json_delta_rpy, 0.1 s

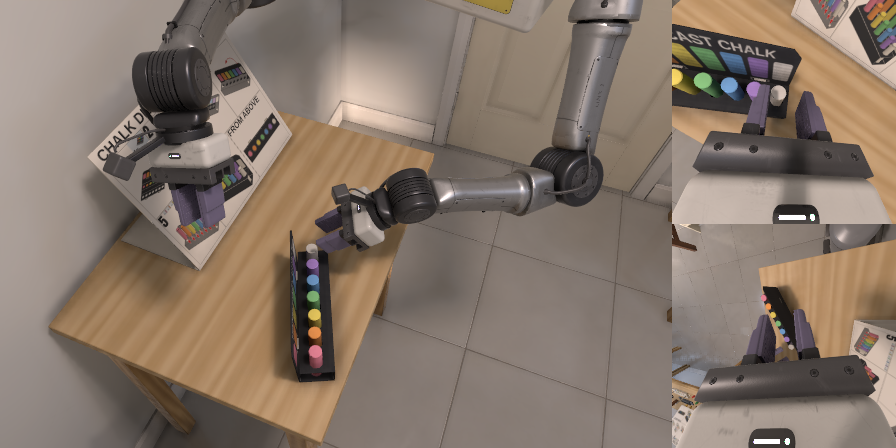R 778 -52 331, 38 37 -85, 27 -92 -28, 26. L 590 17 116, 51 -66 -56, -79 -61 0, 34. Base. Camera 1025 329 867, -50 -33 -80, -55 83 0

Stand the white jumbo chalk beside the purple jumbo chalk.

{"left": {"position": {"x": -9.7, "y": 12.7, "z": 11.9}}}
